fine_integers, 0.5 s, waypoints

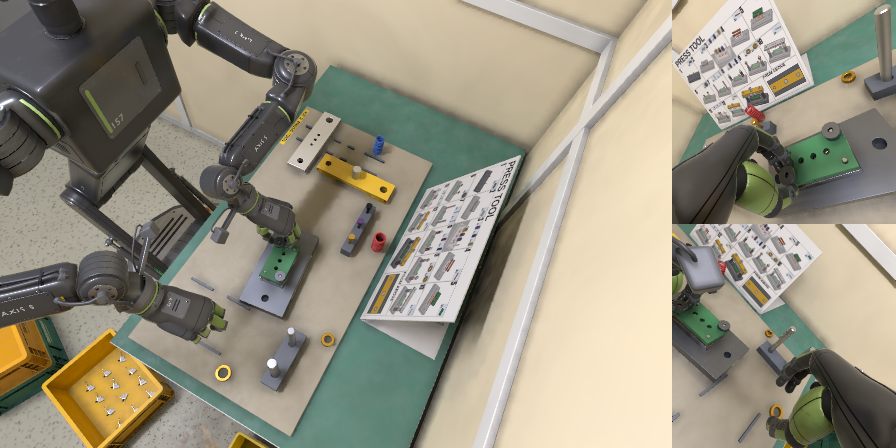R 441 -286 166, -1 0 -100, 97 25 -1, 37, tips 15 20 125, 24 73 126, 6 72 125, -10 40 66, -21 39 60. L 461 -44 87, 0 0 -100, -94 -33 0, 18, tips 15 -31 124, 24 -64 125, 6 -64 125, -10 -40 63, -21 -39 57. Base. Camera 719 -380 972, -16 44 -88, 89 46 7
44103,-28610,16562,-19152,-24848,83,3710,1475,2049,12452,2364,7283,12557,599,7235,12510,-1002,4026,6617,-2094,3888,5976,46109,-4351,8670,25597,-18184,-32,1827,1521,-3078,12412,2366,-6446,12522,639,-6365,12479,-988,-3998,6303,-2054,-3894,5667,0,0,0

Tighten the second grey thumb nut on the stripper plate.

44099,-28599,16565,-19157,-24855,95,3706,1487,1984,12461,2361,7361,12558,591,7265,12489,-1004,4033,6590,-2073,3880,5977,46132,-4271,8646,20763,-23587,-94,327,1641,-4574,12008,2264,-5647,12323,639,-5765,12279,-979,-4087,5803,-2054,-4002,5241,-3,0,0
